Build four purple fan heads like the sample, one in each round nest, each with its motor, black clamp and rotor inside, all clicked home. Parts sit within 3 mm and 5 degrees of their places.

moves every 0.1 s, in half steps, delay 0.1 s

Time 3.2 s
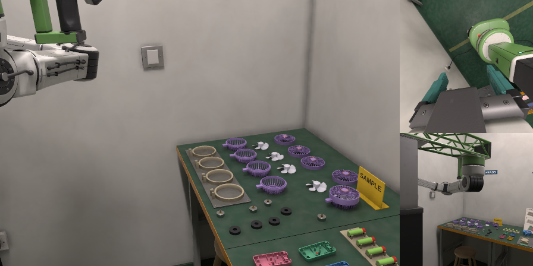C522 R335592502500600500493500400094e415551507

hold
R511500502
R530500507
R553500513
R572502516e572492479
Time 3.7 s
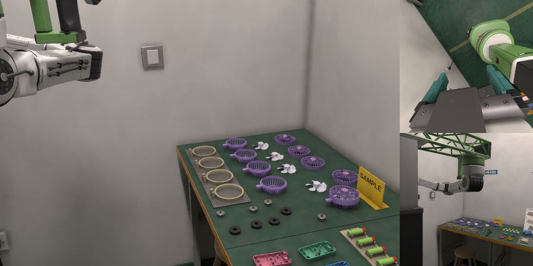C522 R339592503500600500493500400094e418551506

R589504519e590492470
R604504516
R612506513e610496446
R615510506e605492439
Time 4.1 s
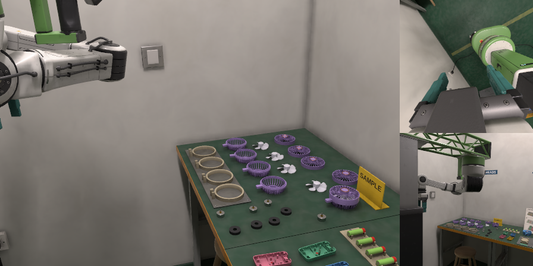C522 R358593506500600500493500400094e436550500

R614514500e602490431
R615516494e604486421
R613514486e595478414
R612518480e589496405
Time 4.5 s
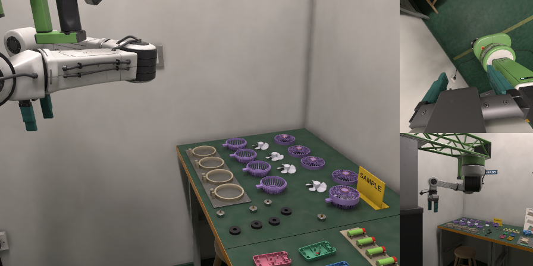C522 R382596506500600500493500400094e458548485

R609520475
R608522469
R605524461
R602526454
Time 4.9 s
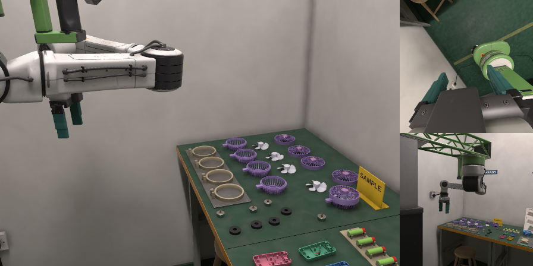C522 R405600500500600500493500400094e476549464

R599526448
R596526443
R590528435
R585530430e516514361
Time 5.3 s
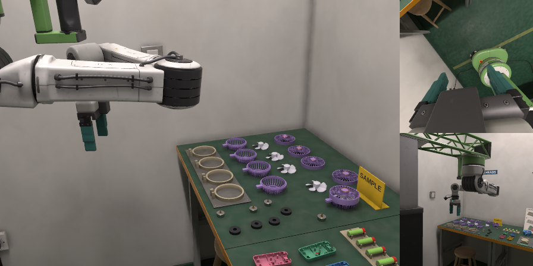C522 R428607487500600500493500400094e487551429

R580530425
R575530420
R570530415
R565530409
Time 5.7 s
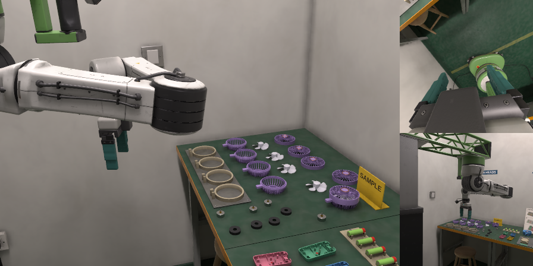C522 R442613473500600500493500400094e488553407

R556528405
R550526400e448496363
R541526395
R534524393
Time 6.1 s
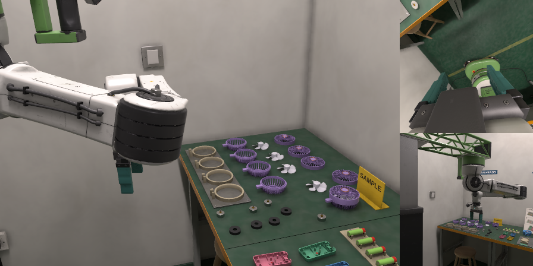C522 R454619452500600500493500400094e479552377

R526520392
R519516389
R510512397
R503508412e413480422
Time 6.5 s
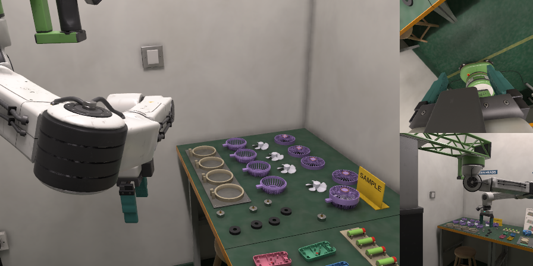C522 R459623429500600500493500400094e462547351

R499504435e432488447
R499502458e456488467
R498500476
hold
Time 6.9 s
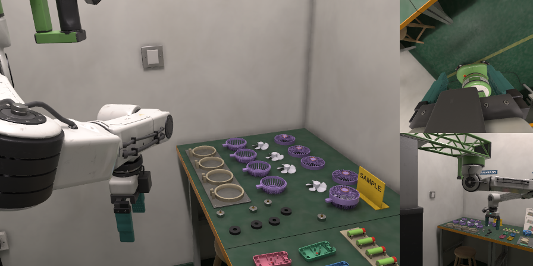C522 R459624417500600500493500400094e447544339

hold
hold
B501501500
B504503502
B508506504
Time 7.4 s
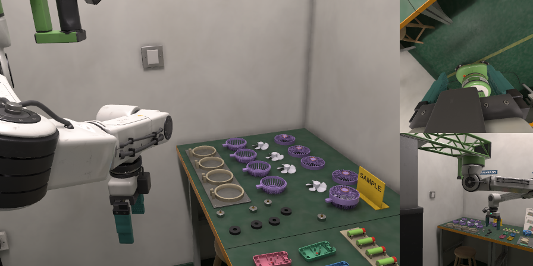C522 R459624417500600500493500400094e447543339

B511509505
B515512507
B518515509
B522517510
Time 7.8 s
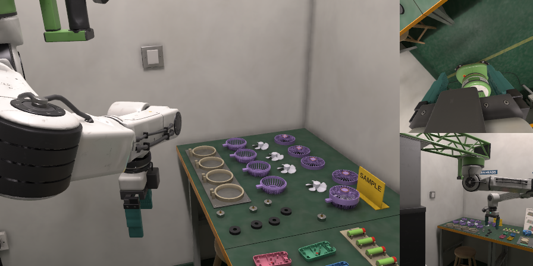C522 R464624422500600500494500400094e453543344

B525520511
B528522513
B530525514
B532527515
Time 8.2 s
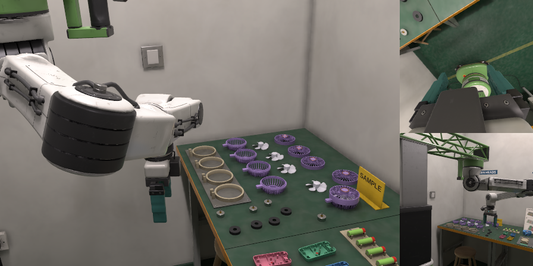C522 R475624436500600500498500400094e467543356

B535528516
B537530518
B538531518
B539532518
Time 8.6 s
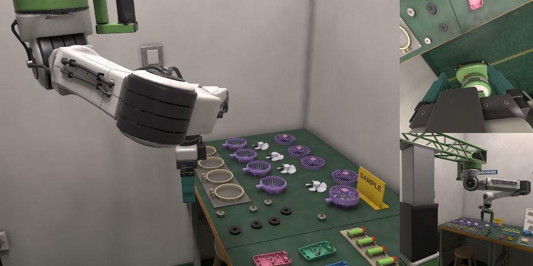C522 R490624455500600500503500400094e486543375

B540532519
B540533519
B540533519
B540533519
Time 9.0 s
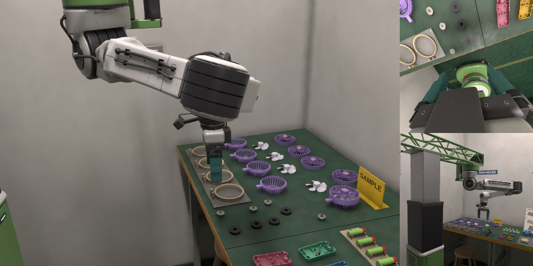C522 R506624478500600500508500400094e506543398

B540532519
B539532518
B538531517
B536529517
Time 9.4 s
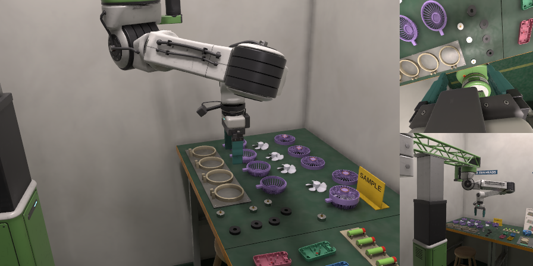C522 R521624502500600500514500401094e526543423

B534527516
B531525515
B529524514
B526521512
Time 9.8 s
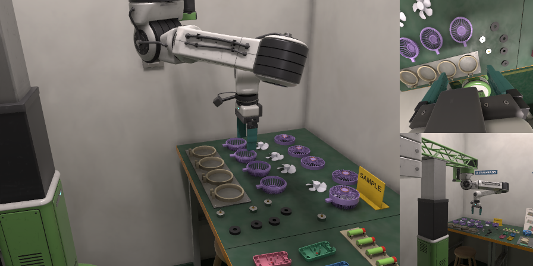C522 R534624526500600500519500402094e545543449

B523519510
B520516509
B517513508
B513510507
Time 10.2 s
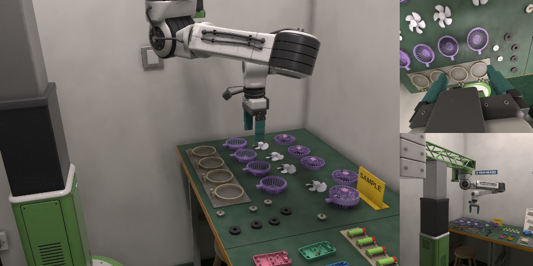C522 R541624540500600500522500403094e553543462

B509508505
B506505503
hold
hold
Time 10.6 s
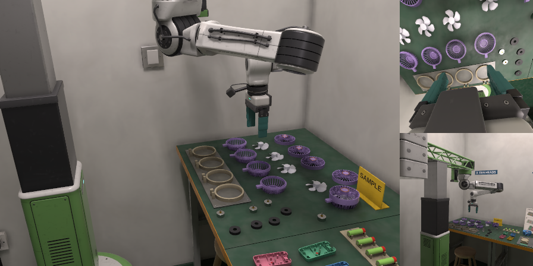C522 R543624545500600500524500403094e556543466

hold
hold
hold
R500502498
R505512491
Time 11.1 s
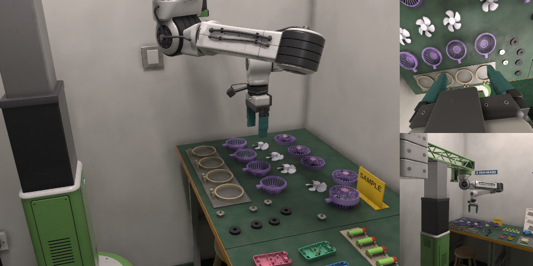C522 R543624545500600500524500403094e556543466

R509526484
R516542475500498500500
R520556466
R525568459
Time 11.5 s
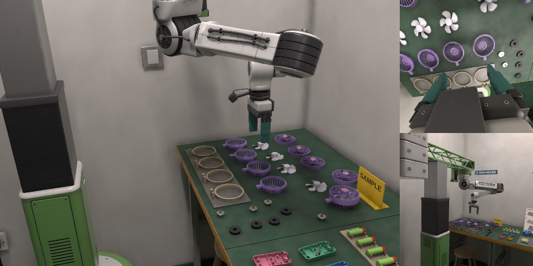C522 R545629542500600500524500403094e553545464

R527574455500498500500
R528578452e467534475
R527578455500498500500
R524568461
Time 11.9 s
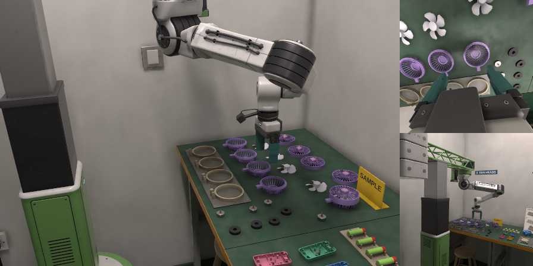C522 R552647532500600500526500403094e546552457

R519556470
R513540481
R506526489
R501512496500498500500
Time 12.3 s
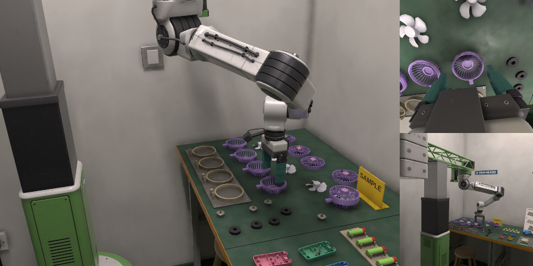C522 R555657526500600500526500403094e544555456

hold
hold
hold
hold
R500512500
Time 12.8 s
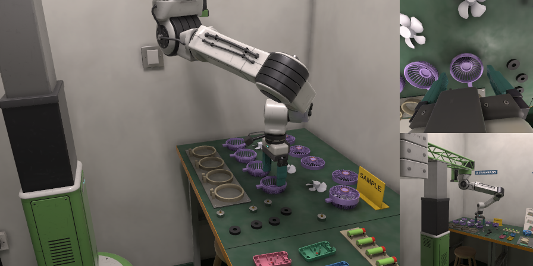C522 R555658526500600500527500404094e544556457

R498524500500498498500
R498530500
R500526500500498500500e494524503
R500516500e494518501
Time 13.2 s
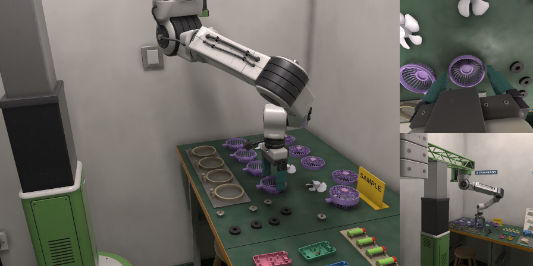C522 R555663526500600500528500404094e544558457

R500508500e498506498
hold
R500500500
R500498500500500500490
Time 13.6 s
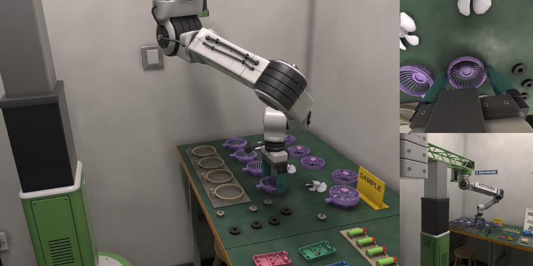C522 R555665526500600500528500404094e543561458

hold
hold
R500500500
hold
hold
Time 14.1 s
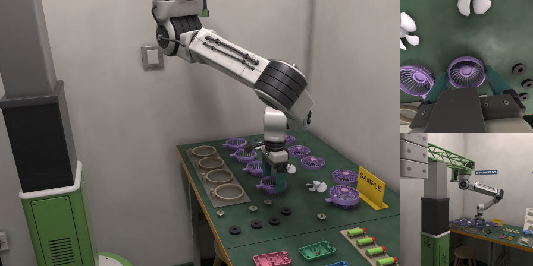C522 R555665526500600500528500404087e544560458

hold
R500500500500500500496
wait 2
R498482500
R494466499
R473460495500502500500
R445466489
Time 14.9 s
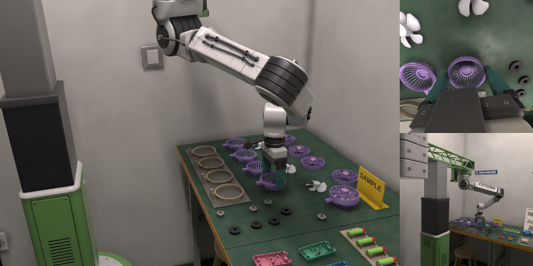C522 R553660525500600500528500404087e543557456

R420474484500504500500e462494470
R404484482e453504466
R397494481500504500500e450514468
R399500481500504500500e448518472
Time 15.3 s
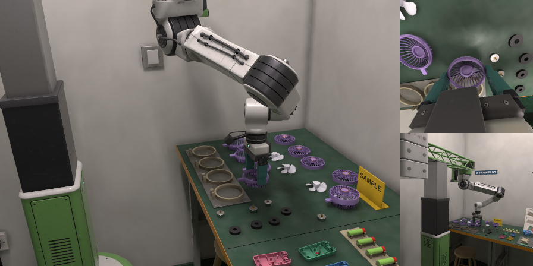C522 R537656522500600500526500403087e537556451

R412504485e451522476
R429506488500502502500
R452510492
R471510495
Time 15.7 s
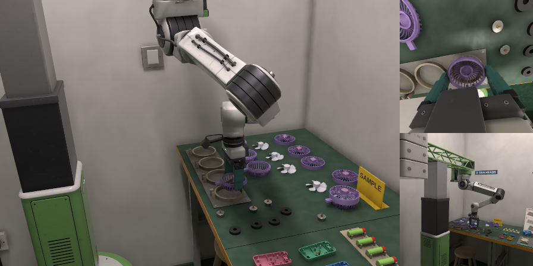C522 R519657519500600501524500403087e525560445

R486506498
hold
hold
hold
R500512498
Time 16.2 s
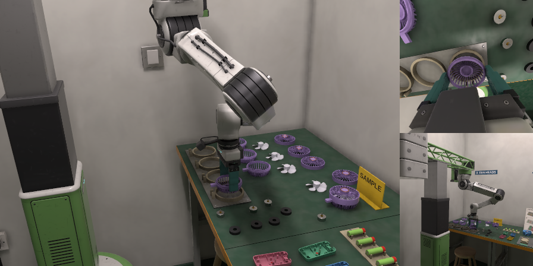C522 R517658519500600500524500403087e525561445

R500522498
R500522498500502500500
R500516500
R500512500
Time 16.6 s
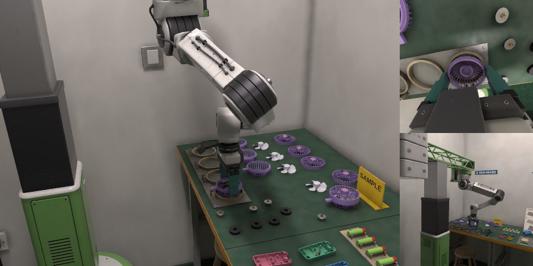C522 R517662519500600500523500403087e524563446

R500510500
hold
hold
R500500500500500500510
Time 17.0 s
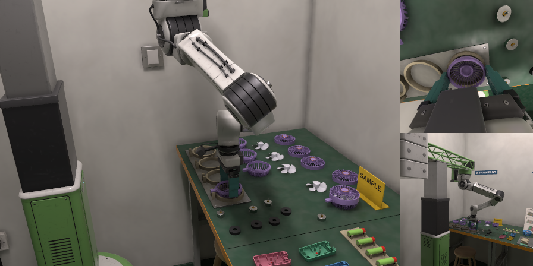C522 R517663519500600500523500403087e524564446

hold
R500498500e492504499
hold
hold
R500500500
